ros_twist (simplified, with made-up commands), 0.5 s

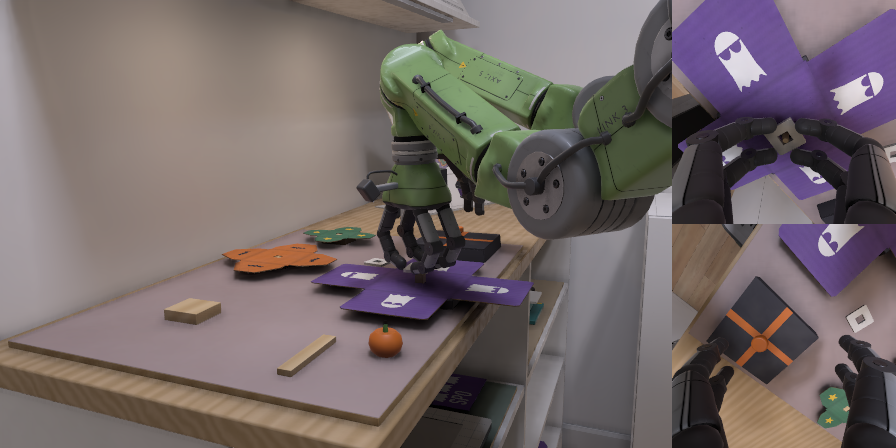R 418 -305 945, 0 0 -100, 71 70 0, 124, tips 19 -70 147, 18 70 146, -18 70 146, -18 -70 146. L 369 -63 902, -4 -4 -100, 84 -55 -1, 17, tips 19 18 131, 18 -15 131, -18 -14 131, -18 15 131. Base. Camera 106 732 1124, 43 -88 -18, -90 -44 -2

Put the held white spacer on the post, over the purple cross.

right_twist: {linear: {x: 0.000, y: 0.000, z: 0.000}, angular: {x: 0.00, y: 0.00, z: 0.00}}
right_gripper: {position: 0.123}
right_thumb: {thumb_x: 0.000, thumb_y: 0.000, thumb_z: 0.000}
right_index: {index_x: 0.000, index_y: 0.000, index_z: 0.000}
right_middle: {middle_x: 0.000, middle_y: 0.000, middle_z: 0.000}
right_ring: {ring_x: 0.000, ring_y: 0.000, ring_z: 0.000}
left_twist: {linear: {x: -0.003, y: -0.002, z: -0.013}, angular: {x: -0.02, y: 0.02, z: 0.00}}
left_gripper: {position: 0.002}
left_thumb: {thumb_x: 0.000, thumb_y: 0.000, thumb_z: 0.000}
left_index: {index_x: 0.000, index_y: 0.000, index_z: 0.000}
left_middle: {middle_x: 0.000, middle_y: 0.000, middle_z: 0.000}
left_ring: {ring_x: 0.000, ring_y: 0.000, ring_z: 0.000}
cmd_vel: {linear: {x: 0.000, y: 0.000}, angular: {z: 0.000}}
